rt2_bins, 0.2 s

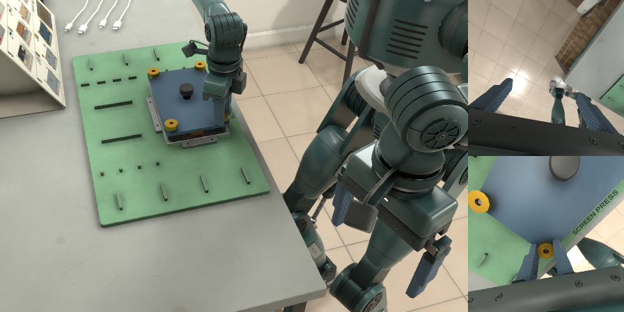R 325 -198 65, 0 0 -100, -83 -56 0, 25. L 489 343 319, 0 0 -100, 0 -100 0, 110. Base. Camera 864 553 842, -44 -57 -70, -81 58 3

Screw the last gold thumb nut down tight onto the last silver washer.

0 128 128 128 128 128 42 255 128 128 128 128 128 128 0 128 128 128
